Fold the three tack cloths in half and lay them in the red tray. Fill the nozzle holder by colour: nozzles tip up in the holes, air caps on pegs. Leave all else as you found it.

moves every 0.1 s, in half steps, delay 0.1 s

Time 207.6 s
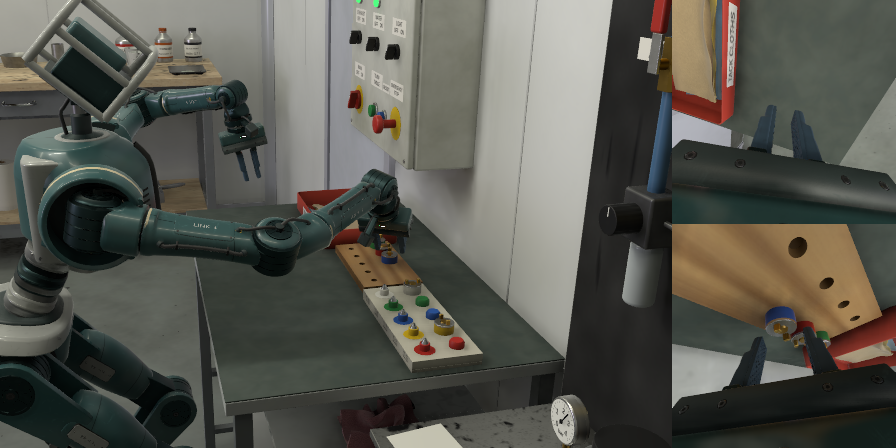C520 R533657651518582554405500532047e474623565 L449636715520598506405521476020e372598744

R499522496
R499514498
R499508498
hold
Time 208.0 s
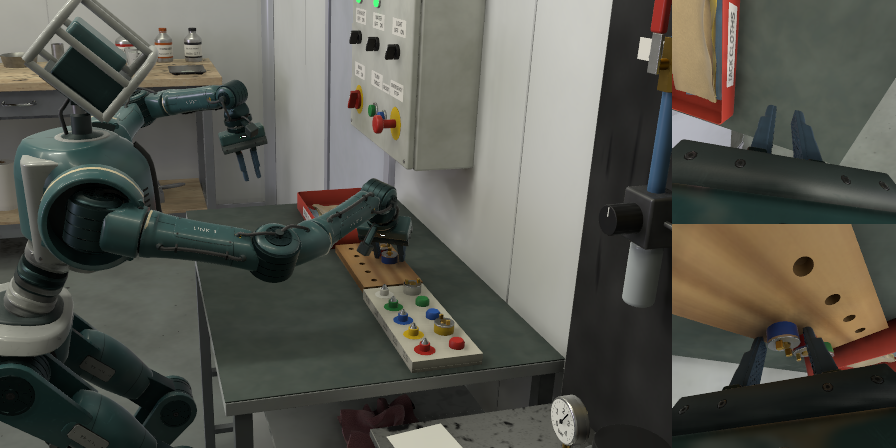C520 R533661651518582554405500532047e474626565 L449636715520598505405521476020e372598744

R500500500
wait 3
R500500500500500500497
R500500500500500500497
R500500500500500500497
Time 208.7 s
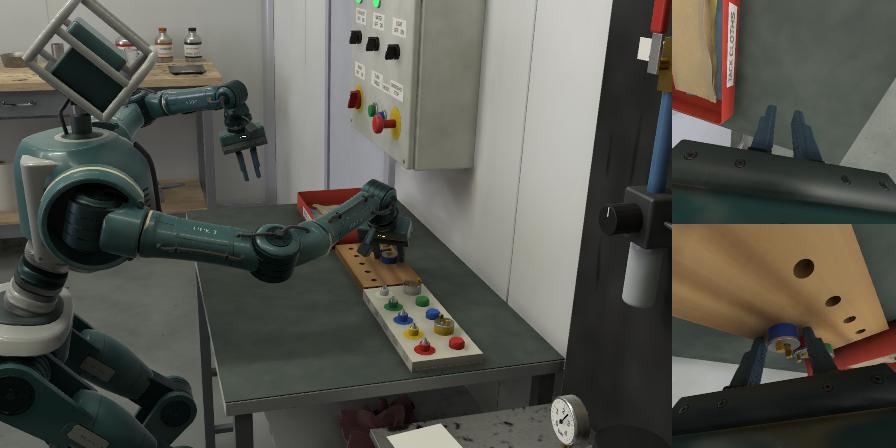C520 R533662651518582554405500532043e473626565 L449636715520598505405521476020e372598744

R500500500500500500497
hold
R500500500500500500497
hold
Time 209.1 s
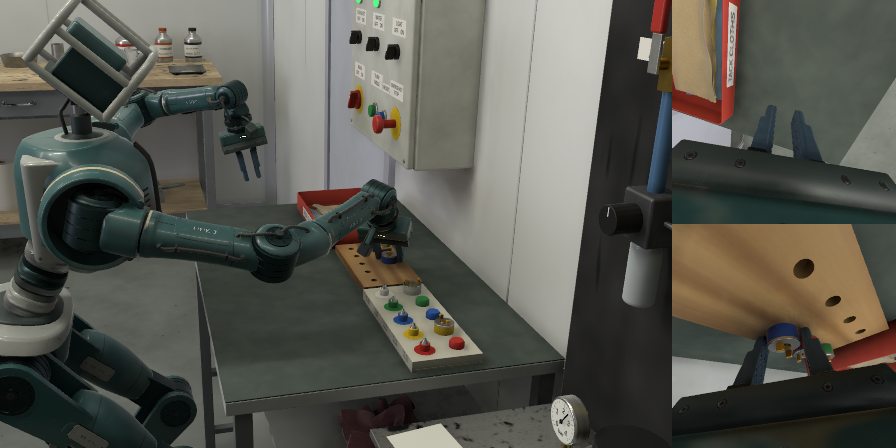C520 R533662651518582554405500532038e473626565 L449636715520598505405521476020e372598744

R500500500500500500497
hold
R500500500500500500497
hold
R500500500500500500497
R500500500500500500497
R500500500500500500497
R500500500500500500497
R500500500500500500497
R500500500500500500497
R500496500500500500497
R501488502500500500497
R501478502500500500497
R499472502500500500497
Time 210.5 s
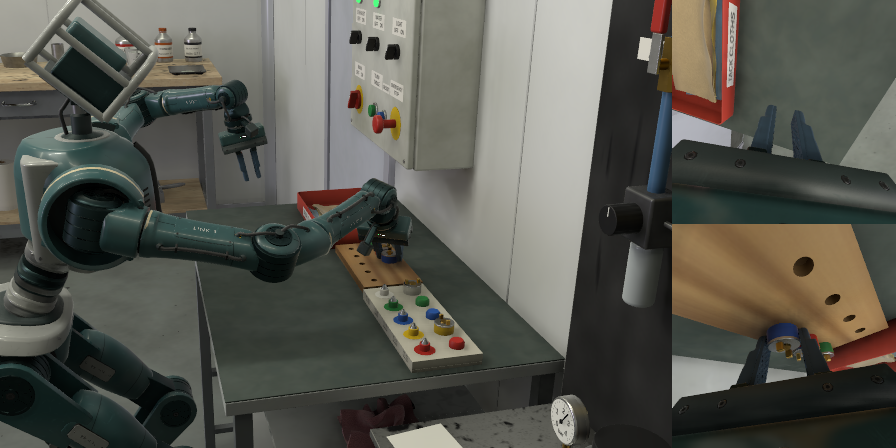C520 R533661651518582554405500532036e474625565 L449636715520598506405521476020e372598744

R500466492500500500497
R502462476500500500497
R507464458500500500497
R514468446500500500497e505484458
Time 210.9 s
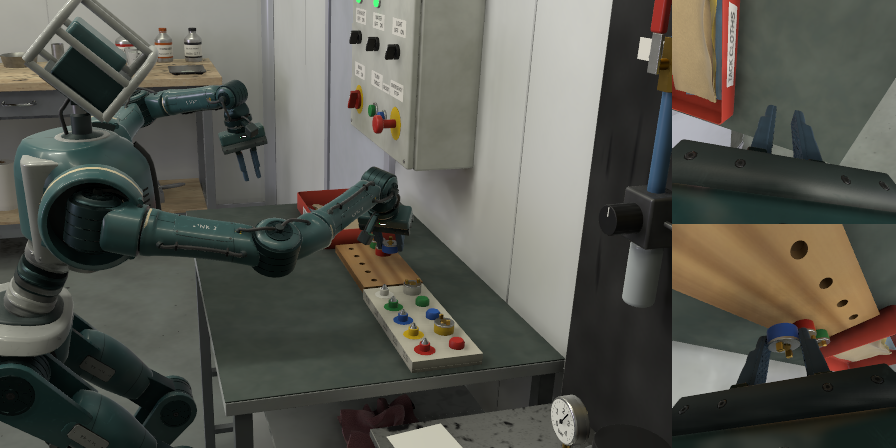C520 R533654649518582554405500532036e474623563 L449636715520598505405521476020e372598744

R519472435500500500497
R520476423500500500497
R520482416500500500497
R520490414500500500497
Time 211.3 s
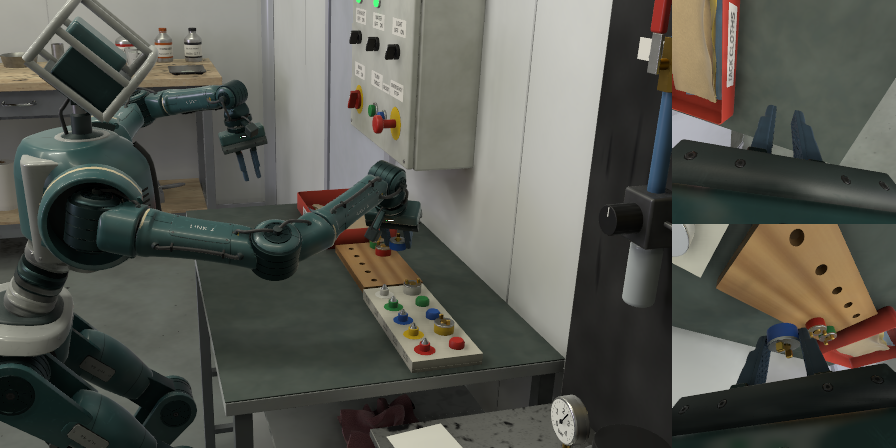C520 R536647635518582554405500532036e475620553 L449636715520598505405521476020e372598744

R520494414500500500497
R518498414500500500497
R519502412500500500497
R519508412499500502497e488498451
